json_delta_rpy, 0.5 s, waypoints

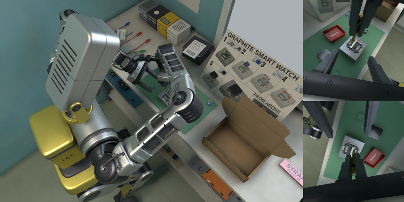R 426 51 128, 0 0 -100, 71 70 0, 8. L 385 96 104, 47 -63 -62, -80 -59 0, 70. Base. Camera 90 -458 1017, 22 45 -86, 85 -52 -5

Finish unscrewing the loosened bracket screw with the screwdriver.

{"right": {"position": {"x": 6.3, "y": -18.9, "z": 0.5}, "rotation": {"roll": -0.2, "pitch": 0.0, "yaw": -45.7}, "grip": 0.00}, "left": {"position": {"x": 0.1, "y": -0.2, "z": -0.2}}, "base": {"forward": -0.2, "left": 0.0, "turn_left": 0.0}}
